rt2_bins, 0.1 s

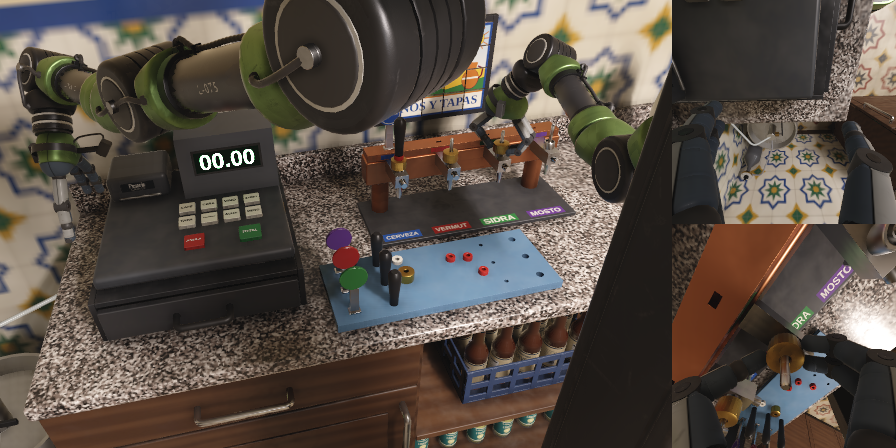R 680 -236 1075, -1 -1 -100, -71 -70 2, 32, tips 0 -24 128, 12 25 130, -12 25 130. L 580 628 1149, 0 0 -100, -99 12 0, 126, tips 0 75 145, 12 -74 147, -12 -74 147. Base. Camera -289 327 1687, 79 -15 -60, -21 -98 -4

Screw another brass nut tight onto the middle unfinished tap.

0 128 128 128 128 129 173 191 128 128 128 128 128 128 128 128 128 128 128 128 128 128 128 0 128 128 128 128 128 128 128 128 128 128 128 128
